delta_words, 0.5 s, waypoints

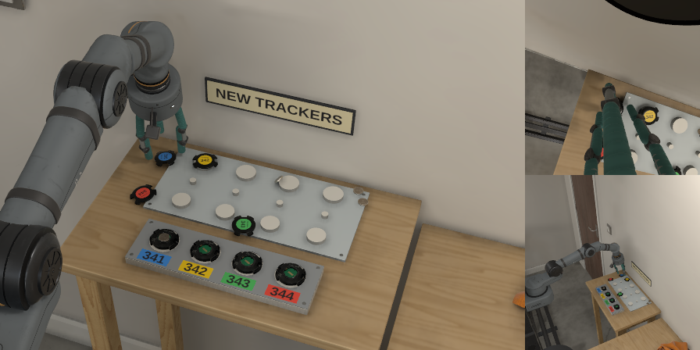R -190 1073 1228, 0 97 25, 72 -17 67, 61. Base. Camera 1104, 1 69 73, 100 -1 0

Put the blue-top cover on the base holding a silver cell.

R left 1 down 10 near 2 tipaway 0
